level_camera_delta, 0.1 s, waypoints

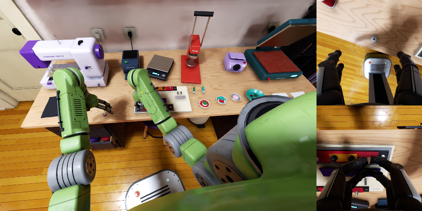R -86 654 440, -1 99 14, -100 0 -9, 9, tips 18 -13 146, 18 12 146, -18 5 143, -18 -7 144. L -323 598 340, 0 100 0, 93 0 37, 126, tips 18 74 147, 18 -74 147, -18 -74 147, -18 74 147. Camera 693, 0 84 55, 100 0 0

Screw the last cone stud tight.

R508500498500557500491t500507497i500490496m500496498r500504498 L500500499
